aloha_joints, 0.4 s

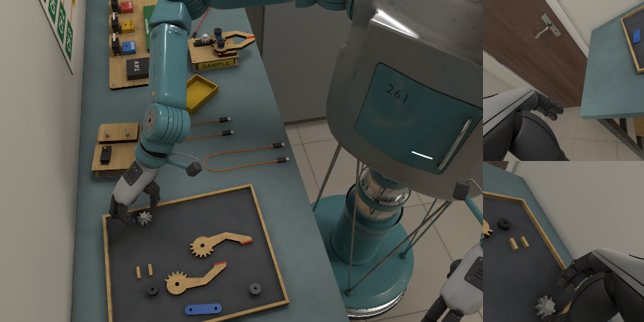R joints 84 61 -104 98 42 -51 75, 542 -363 47, 0 0 -100, 96 -26 0, 40, tips 15 19 124, 24 75 125, 6 74 125. L joints 30 36 -29 143 25 -111 49, 393 194 150, 0 0 -100, -100 0 0, 96, tips 15 12 123, 21 -106 124, 4 -106 125. Torso joints 344. Base. Camera 742 67 814, -46 -36 -81, -62 79 0
[0.529, 0.620, -0.513, 2.493, 0.430, -1.931, 0.852, 1.00, 0.015, 0.012, 0.123, 0.021, -0.106, 0.124, 0.004, -0.106, 0.125, 1.470, 1.058, -1.810, 1.703, 0.728, -0.897, 1.314, 0.42, 0.015, 0.019, 0.124, 0.024, 0.075, 0.125, 0.006, 0.074, 0.125, 0.344, 0.000, 0.000, 0.000]

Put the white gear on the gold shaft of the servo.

[0.529, 0.620, -0.512, 2.493, 0.430, -1.931, 0.852, 1.00, 0.015, 0.012, 0.123, 0.021, -0.106, 0.124, 0.004, -0.106, 0.125, 1.421, 1.039, -1.809, 1.666, 0.681, -0.856, 1.349, 0.42, 0.015, 0.020, 0.125, 0.024, 0.075, 0.125, 0.006, 0.074, 0.126, 0.344, 0.000, 0.000, 0.000]
